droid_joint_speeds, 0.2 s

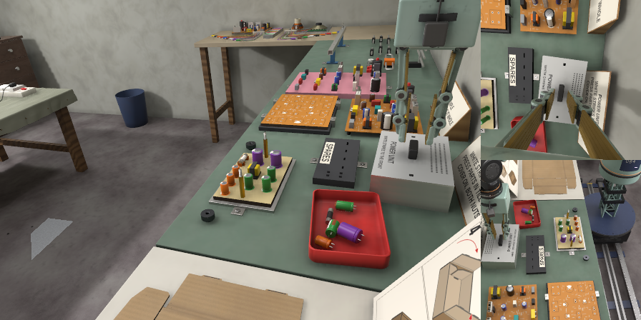R joints 49 62 63 0 56 -43, 690 -762 114, 0 0 -100, -11 -99 0, 34. Torso joints 160. Camera -7 -659 417, 82 32 -48, 32 -94 -9

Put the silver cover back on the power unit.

[0.00, 0.02, 0.00, 0.00, -0.02, 0.00, 0.80, 0.000]
